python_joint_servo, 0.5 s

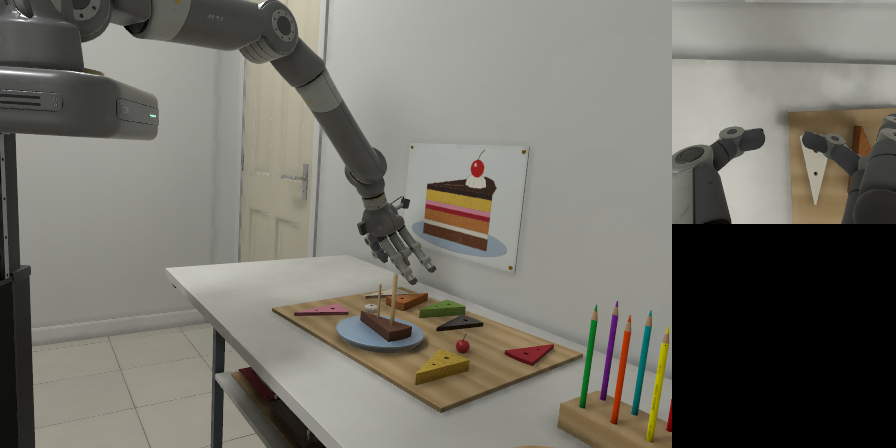R joints -46 79 -9 58 5 21 96, 668 522 75, 35 24 -91, 45 -89 -6, 45, tips 0 -35 158, 30 124 157, 0 33 160, -30 123 159. Torso joints 941. Base. Camera 403 -747 365, 8 99 -15, 100 -8 6
arm.servo_j([-0.810, 1.376, -0.156, 1.018, 0.091, 0.374, 1.668])
arm.gripper.move(0.045)
arm.move_thumb(0.000, -0.035, 0.158)
arm.move_index(0.030, 0.124, 0.157)
arm.move_middle(0.000, 0.033, 0.160)
arm.move_ring(-0.030, 0.123, 0.159)
torso.move(0.941)
base.move(0.000, 0.000, 0.000)

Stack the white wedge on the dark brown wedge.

arm.servo_j([-0.886, 1.486, -0.179, 0.855, 0.112, 0.429, 1.729])
arm.move_thumb(0.000, -0.036, 0.158)
arm.move_middle(0.000, 0.033, 0.161)
arm.move_ring(-0.030, 0.126, 0.156)
